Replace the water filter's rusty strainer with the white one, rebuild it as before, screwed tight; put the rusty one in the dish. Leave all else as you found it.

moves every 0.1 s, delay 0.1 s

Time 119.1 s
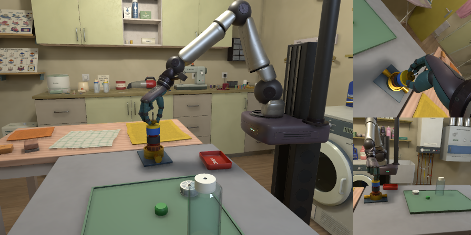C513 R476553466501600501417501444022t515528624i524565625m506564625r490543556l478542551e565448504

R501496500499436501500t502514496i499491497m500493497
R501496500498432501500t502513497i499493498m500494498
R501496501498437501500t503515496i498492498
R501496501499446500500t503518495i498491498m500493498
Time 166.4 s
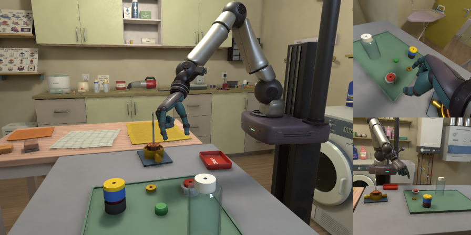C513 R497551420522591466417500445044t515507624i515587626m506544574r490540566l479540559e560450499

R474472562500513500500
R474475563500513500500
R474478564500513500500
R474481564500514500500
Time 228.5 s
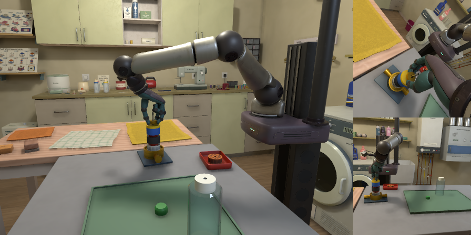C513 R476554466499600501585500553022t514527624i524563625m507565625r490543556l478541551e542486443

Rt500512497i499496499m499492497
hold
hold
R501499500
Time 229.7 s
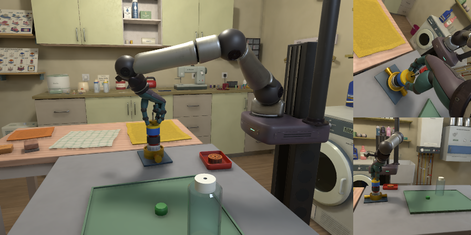C513 R476554466500600499568500574035t515521624i524571625m506572626r490542558l478541553e544485442

R501498502501428500500r500499504l500500504
R501498501501427500500r500500504l500500503
R502499501501426501500r500500503l500500502
R502499501501426501500l501499502
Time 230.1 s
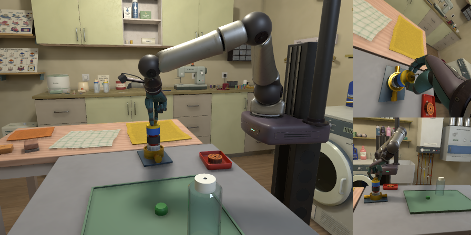C513 R476554466501600499495501600036t515521624i524572625m506572625r490541563l478540557e561473438

R502500500501426501500r500500502l501499502
R502500500500426501500r500500502
R502500500500429501500
R502499500500440501500
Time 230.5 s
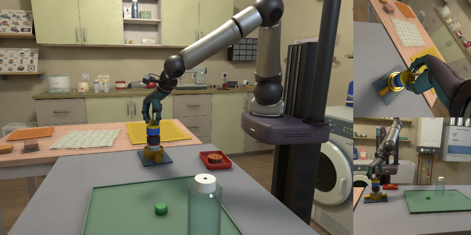C513 R476554466501600500423501563036t515521624i524572625m506572625r490541566l479539559e573458450

R501498500500450502500
R501497500499458502500e492482559
R501497501499462501500
R501497502499465501500m500500501e489491556
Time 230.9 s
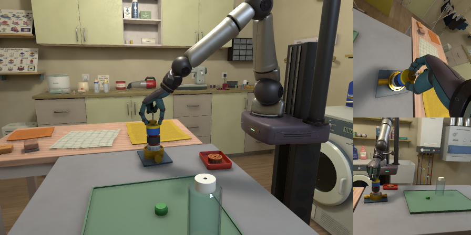C513 R476554466501600500401501511036t515521624i524572625m506572625r490541566l479539560e573448470

R500497502500466501500
R500498502500467501500e488499551
R501498502500468501500
R501498501499464501500e485505547
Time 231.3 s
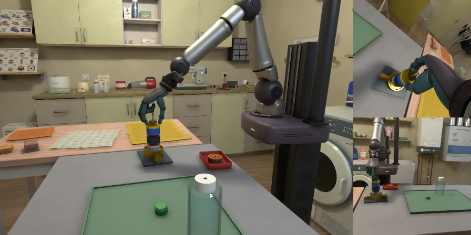C513 R476554466501600501404501473035t515521624i524572625m506572625r490541566l479539560e569446488

R501498500499460500500
R500498500499455501500
R500498500499448501500
R500498501499439501500
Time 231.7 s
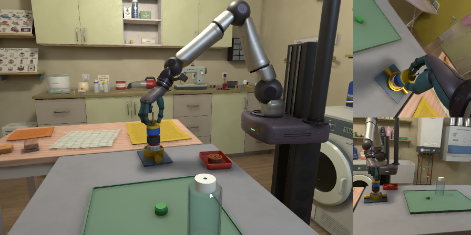C513 R476554466501600501425501434036t515521624i524572625m506572625r490541566l479539560e563448503

R500498501499432500500
R500499502499428500500
R501500503499427500500
R502500503500427500500
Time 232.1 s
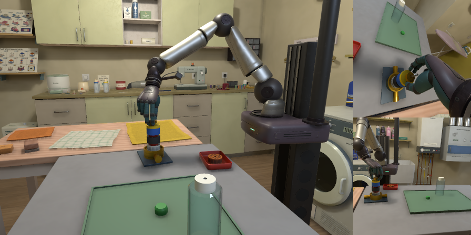C513 R476553465499600500490500400036t515521624i524572625m506572626r490541566l479539560e551458516

R502501503500427499500
R501501502501426499500
R501502502502426499500
R501501501502427500500
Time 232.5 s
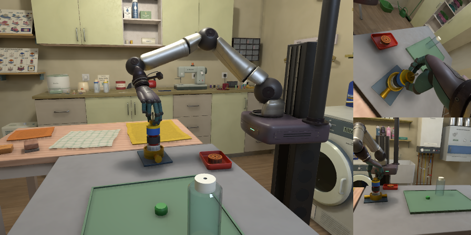C513 R476553466499600499566500425036t515521624i524572625m506572626r490541566l479539560e535472517

R501501501502433500500
R501500500502443499500
R501500500502460499500
R501499500502477499500
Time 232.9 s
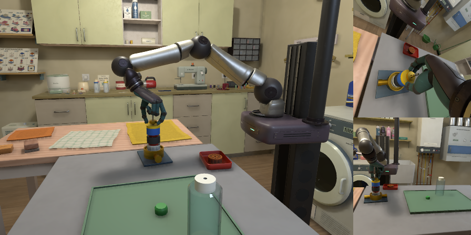C513 R476554466499600498599500488036t515521624i524572625m506572626r490541566l479539560e525482506

hold
hold
R501500501
hold
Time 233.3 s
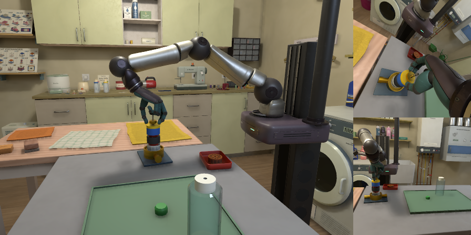C513 R476554466500600500600500501036t515521624i524572625m506572626r490541566l479539560e523483502

Rt500505500i500496500m500494499
hold
R501500500500502501500i500496500m500495500
R501500500500503501500t500504500i500496500m500496500
R501499501500507500500t500499500i500496500m500496500
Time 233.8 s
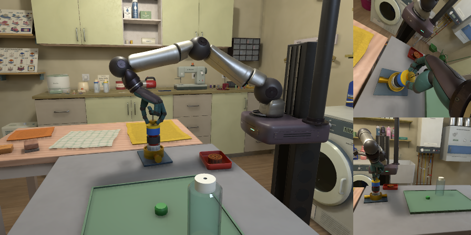C513 R476554466500600500600500501027t515525624i524568625m506567625r490541566l479539560e523483502

R501499501500517500500i500496500m501500500
R501499501500530500500t500501500i500501500m500499500
R501500501500547500500t501510498i499497499m500496498r500500498l500500499
R501500501499560500500t502516496i499495498m499492497r500500497l500500497
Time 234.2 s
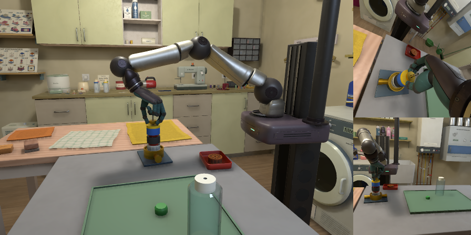C513 R476554466500600500599500485027t515524624i524565625m507566626r490541566l479539560e524482505

R501499501499568500500t501512497m500493497l501500497
R501498501499572500500t501513497i499494499m500493498r500500497
R501498501499573500500t501514496m500492497r500500497l501501497
R501499501499574500500t501516496i499493498m499491497
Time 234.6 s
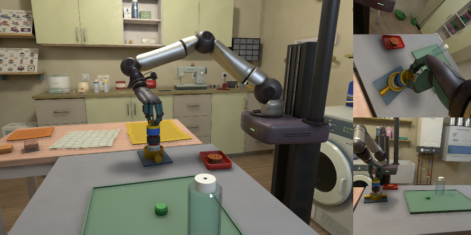C513 R476554466500600501566501424023t515527624i524565625m506565625r490541563l479539557e532474515

R501499501499574501500t501518494i499492497m499490496r500500497
R501499501499574501500r500500497l500500498e554455487
R501499501500573501500t501513497i499496499m500494498l500500498
R501499501500571501500t501515496i499495499m500493497r499501497l500500498
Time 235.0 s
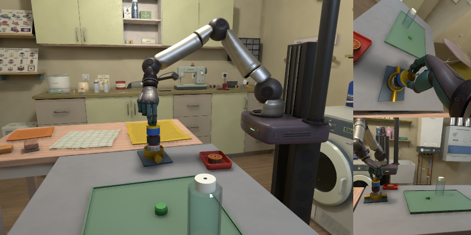C513 R476554466500600500489500401022t515527624i524564624m506565625r491541560l479540554e549460518

R501499502500564501500t502517496i499494499m500492497l500501498
R501499502500556501500t502519495i499492498m500491497
R501499502500549501500t502518495m500490496r500501499
R501499501500542501500l500501499
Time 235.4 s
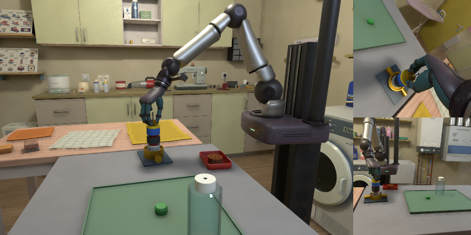C513 R476554466501600500424501435022t515528624i524565625m506566625r490541557l479541551e562449505

R501499501500537501500t501517495r500501499e517493451
R501499501500533501500
R501499501500532501500e513500451
R501499501500532501500
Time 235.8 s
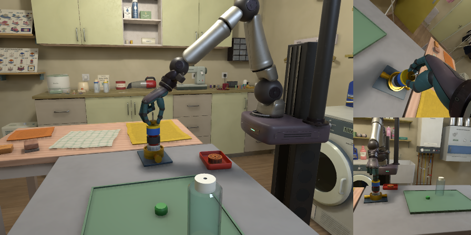C513 R476554466500600500403500474022t515528624i524565625m507566625r490542556l478542551e569446489

R501499501500535500500e513507445
R500499501500538500500e512511443
R500499501500540500500
R500499502501547501500
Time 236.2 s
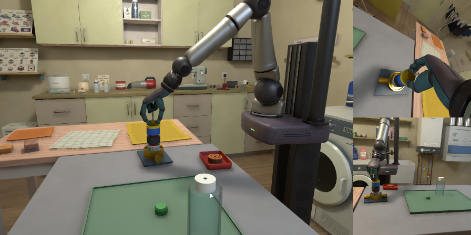C513 R476554466501600499401501512022t515528624i524565625m507566625r490542556l478542551e573447472

R500499502501557501500
R500499502501566501500
R501498502501572500500
R501499501501574500500
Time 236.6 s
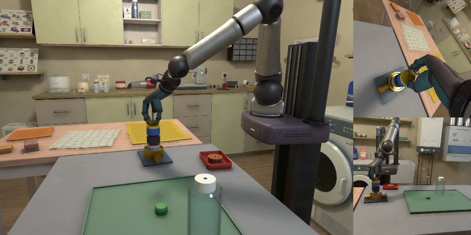C513 R476554466500600500424500565022t515528624i524564625m507565625r490542556l478542551e575456451

R501499501500574500500
R501499501500573500500
R502499501500573499500
R502500501499573499500
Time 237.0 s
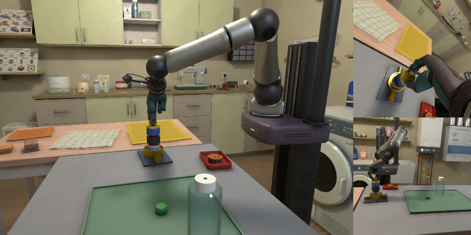C513 R476554466499600500496500600022t514527624i524564625m507565625r490542556l478542551e564472437

R502500501499574499500
R502499501499567499500
R501499501498557498500
R501499501498540498500
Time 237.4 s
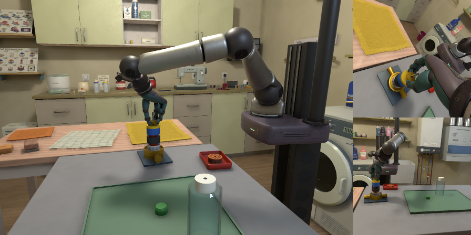C513 R476554466498600501570500572022t514527624i524564625m507565625r490542556l478542551e546485439

R501499501498523499500
hold
Rt501513497i499496499m499494498r500501500
hold
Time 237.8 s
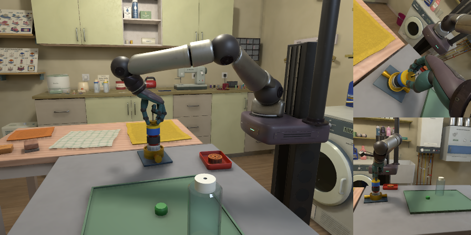C513 R476554466499600501590500543022t514527624i524564625m507565625r490542556l478542551e539488444

hold
R501499501499499499500t501509498i499497499m500495498
R501499501499495500500t500503500i500499500m500499500
R501499501500485500500t500499500i500501500m500501500
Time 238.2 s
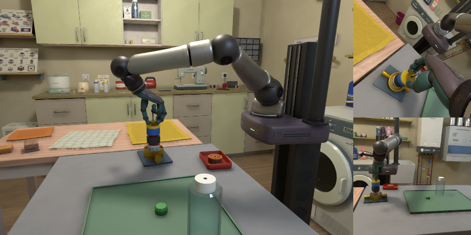C513 R476554466500600500590500543023t514527624i524564625m506565625r490543556l478542551e539488445

R502499501500472500500t500497500i500503500m500503500
R501500501500455500500t500495500i500506500m500506500r500499500
R501500501500441500500t500495500i500506500m500506500r500500503l500499501
R501499501501432500500r500498506l500498505
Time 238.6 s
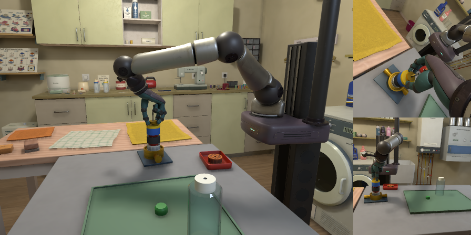C513 R476554466500600500576500565029t515524625i524568625m506568625r490543556l478542551e543486441

R501499501501428500500t500499500r500499504l500498504
R501499501501426500500r500498506l501499506
R501499500501426500500r500499505
R502499500501426500500l501500504
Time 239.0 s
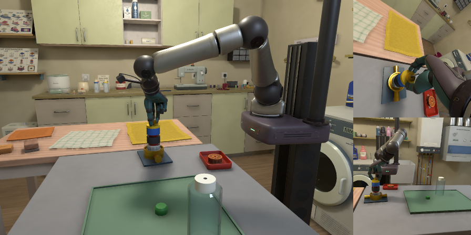C513 R476554466500600499509501600036t515521625i524572625m506572625r490541561l478539555e560474437

R502499500501426501500l500500502
R502500500500426501500
R502501500500427501500l500500501
R502500500500437501500
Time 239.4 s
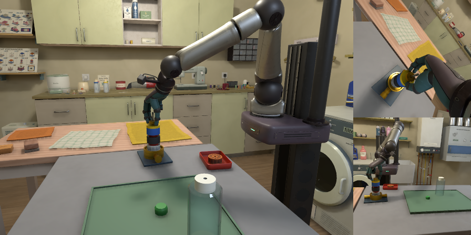C513 R476554466501600500433501574036t515521625i524572625m506572625r490540566l479539559e573459448

R502498499500448502500
R502498499500457502500t500501500e494481556
R501498500499462501500m500499500
R501498501499465501500e489491555
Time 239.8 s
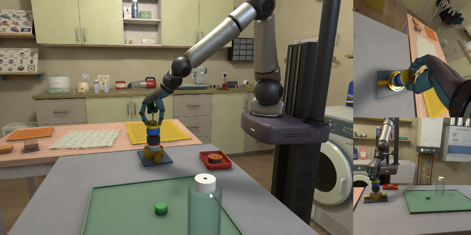C513 R476555466501600500402501519036t514521625i524572625m506573626r490540566l479539560e573449469

R501498502499467501500m501498499
R501498501500468501500t501500499m501498499e488498551
R501498501500468501500m501497499
R501498501500466501500e486503546
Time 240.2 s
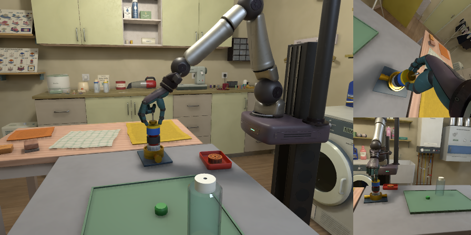C513 R476555466501600500402501481036t515522624i524572625m506574625r490540566l479539560e569446486

R501498501500462501500
R501498501499457501500t500500501m500496499
R501498500499452500500
R500498501499443500500m499496499
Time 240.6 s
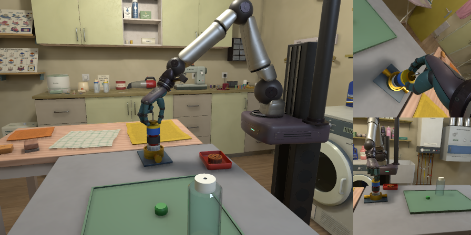C513 R476554466500600501417501444036t515522624i524572625m507574625r490540566l479539560e564448501

R500498501499435500500m499496499
R500499502499429500500m499499500
R501499502499427500500m500501501e448542521
R501500503500426499500m500502501
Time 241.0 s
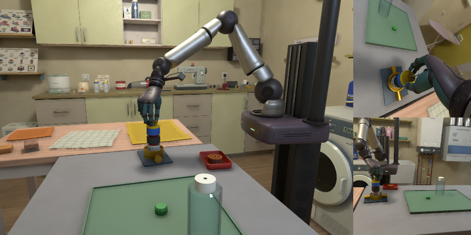C513 R476554465499600501471500404034t515522625i524572625m506570625r490540566l479539560e553456516

R501501503500426499500
R501502502501426499500
R501502502501427499500
R502501502502427499500
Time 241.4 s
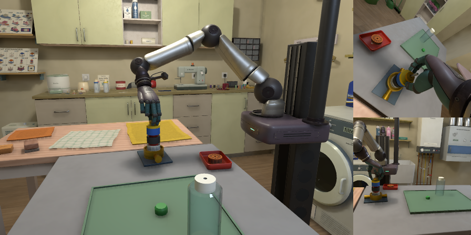C513 R476554466499600499551500414035t515522625i524572625m506572625r490540566l479539560e536471517

R502501502502430499500
R501500501502439499500
R501500500502452499500
R501500500502470500500
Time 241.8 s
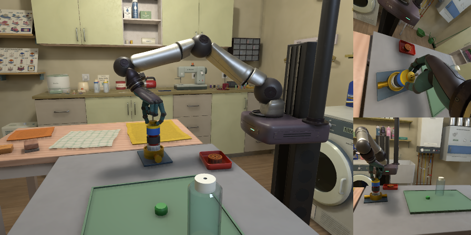C513 R476554466499600498597500475035t515522625i524572625m506572625r490540566l479539560e525481507

hold
R501500501
hold
hold
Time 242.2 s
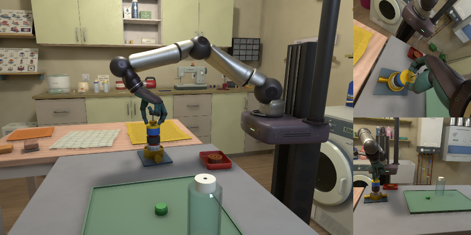C513 R476554466500600499600500501035t515522625i524572625m506572625r490540566l479539560e524483502

Rt500504500i500498500m500497500
R501499501500501500500t500506500i500495500m500495500
R501499501500503500500t500506500m500495500
R501499501500507500500t500506500i500495500m500495500
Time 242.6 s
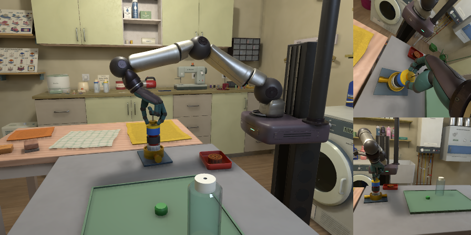C513 R476554466500600500600500501029t515525625i524569625m506568626r490540566l479539560e524483502

R501499501500517500500t500500499i500495500m500495500
R501499501500529500500i500495500m500494500
R501500501500545500500t500506499i500499500m500498499
R501499501500558500500t501515497i499497499m500496498r500500498l500500498
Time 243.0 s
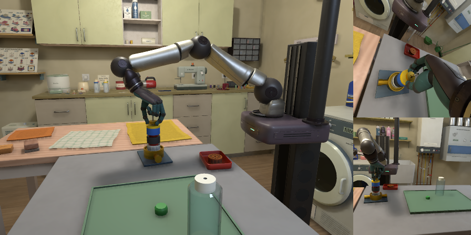C513 R476554466500600500598500480025t515524624i524565626m506564626r490540566l479539560e524482504

R500499501500568500500t502523494i499494497m500493496r500500497
R501499501499572500500t503523493i498491497m500490496l501500497
R501499501499573500500r500500497
R502499501499574501500r500500497l501501498
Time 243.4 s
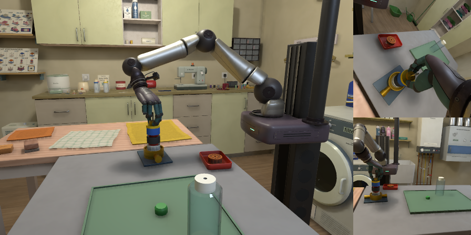C513 R476554466500600501559501419022t514528624i524565625m506565625r490540563l479539557e532474514

R501499500499574501500i499490497l500500498
R501499500499574501500r500500497l500500498
R501499501499574500500l500500498e552458476
R501499501499573501500
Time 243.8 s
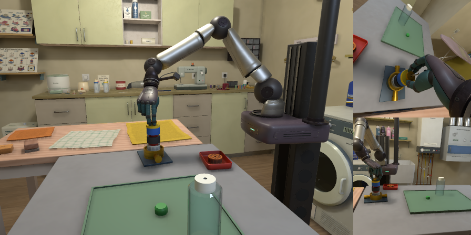C513 R476554466500600501481501402022t514528624i524565625m506564625r490540560l479540555e548460518

R502499501500565501500r500501498l500501498
R502500501500557501500
R501500501500550501500
R501500501500544501500r499501498l500501498
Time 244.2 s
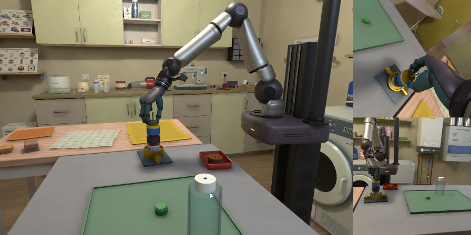C513 R476554466501600501421501439022t514528624i524565625m506564625r490541558l479541553e562449505

R501500500500539501500e518492450
R501500500500535501500
R501500500500533501500r500502499e515500450
R501500500500532501500
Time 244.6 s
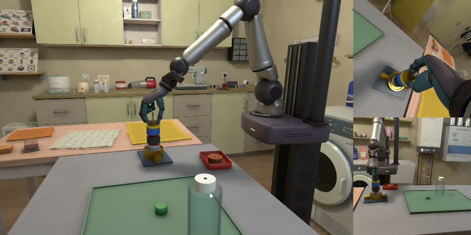C513 R476554466501600500402501479022t514528624i524565625m506564625r490542556l478542551e568446489

R501500500500535501500e513507445
R501500500501538501500
R501500501501540501500
R500500501501547500500e508523435
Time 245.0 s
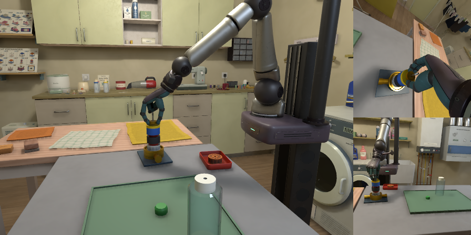C513 R476554466501600499402501518022t514528624i524565625m506564625r490543555l478542551e573448472

R500500501501557500500
R500499501502566500500t504521493
R500499501502571501500
R500499501502573501500
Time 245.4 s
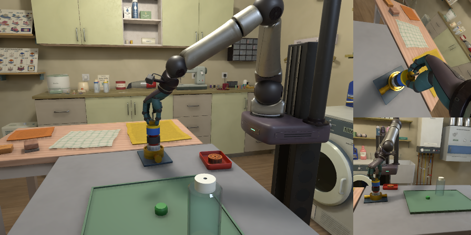C513 R476554466501600499431501573022t515527624i524564625m506564625r490543555l478542551e574456451

R500499501501573501500
R500499501501573500500
R501499501501573500500
R501500501500573499500
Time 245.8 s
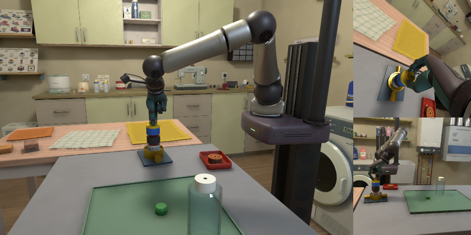C513 R476554466499600499506501600022t514527624i524564625m506564625r490543555l478542551e563472437

R501500501500573499500
R501500501500567499500
R501500501500557499500
R501499502500540499500
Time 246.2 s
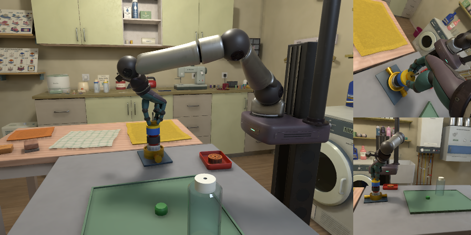C513 R476554466499600500575501566022t514527624i524564625m506564625r490543555l478542551e546485440

R501499502500523499500
hold
Rt505522494
hold
